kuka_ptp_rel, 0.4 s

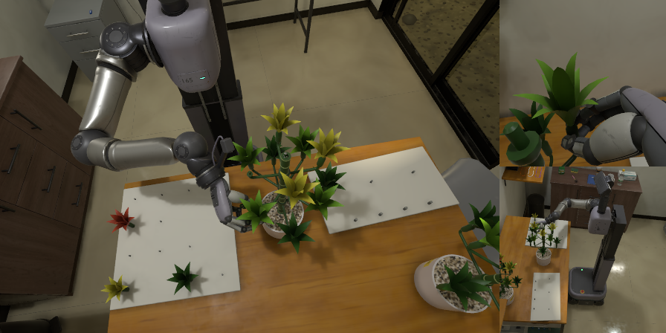R joints 69 28 110 108 28 61 -55, 554 117 288, 27 81 -52, 93 -35 -6, 6, tips 14 30 104, 22 48 106, 5 49 105, -9 36 47. Torso joints 838. Base. Camera 712 122 807, -48 -1 -88, 14 99 -9

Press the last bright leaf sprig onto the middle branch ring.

PTP_REL {A1 -1.38, A2 -0.18, A3 0.49, A4 -0.39, A5 -0.93, A6 -0.62, A7 -0.67}
GRIP(0.0)
SET_thumb({thumb_x -1.7, thumb_y 0.7, thumb_z 0.6})
SET_middle({middle_x 0.3, middle_y 1.0, middle_z 0.5})
